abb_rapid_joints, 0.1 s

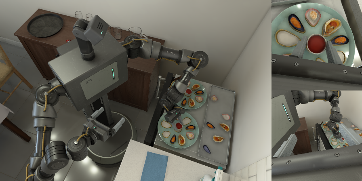R joints 62 37 -20 132 -63 34 -96, 350 -80 420, -28 93 -24, 93 33 17, 110. L joints 82 47 -118 125 -50 -60 -22, 500 295 26, 62 5 -78, 7 -100 0, 48. Torso joints 838. Base. Camera 731 -246 1256, -42 34 -84, 62 78 0
T_ROB_R: MoveAbsJ [61.5,36.9,-20.5,131.7,-63.1,34.0,-95.8], vmax, fine, tool0;
T_ROB_R: g_MoveTo 110.0;
T_ROB_L: MoveAbsJ [82.4,46.7,-117.9,124.8,-49.6,-60.1,-22.3], vmax, fine, tool0;
T_ROB_L: g_MoveTo 48.0;
Set_torso [838.4];
Set_base [0.0,0.0,0.0];

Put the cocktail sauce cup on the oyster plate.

T_ROB_R: MoveAbsJ [61.3,37.1,-20.3,131.8,-63.0,34.2,-95.8], vmax, fine, tool0;
T_ROB_L: MoveAbsJ [79.9,47.4,-117.5,122.9,-44.5,-60.8,-28.1], vmax, fine, tool0;
T_ROB_L: g_MoveTo 44.1;
